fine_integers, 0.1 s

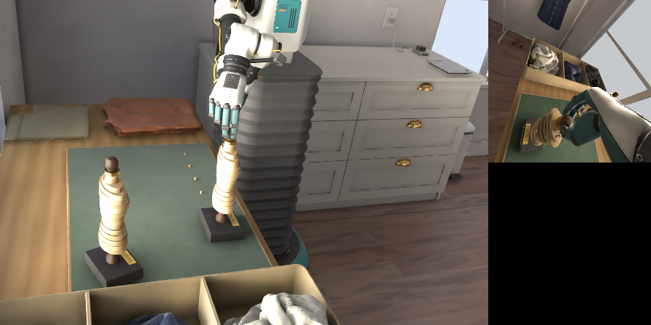R 590 -333 304, 0 1 -100, 88 -47 -1, 18, tips 15 27 125, 24 60 125, 6 61 125, -10 40 65, -21 39 59. Base. Camera 1642 -700 822, -82 32 -47, 30 95 11
59017,-33332,30425,-26845,-16162,-6,1841,1528,2715,12455,2385,5978,12539,643,6136,12521,-989,3981,6530,-2134,3945,5882,0,0,0

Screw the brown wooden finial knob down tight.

58999,-33338,30417,-26845,-16174,-4,235,1728,5115,11655,2185,4978,12139,543,5036,12020,-990,3983,6287,-2114,3941,5683,6,2,2
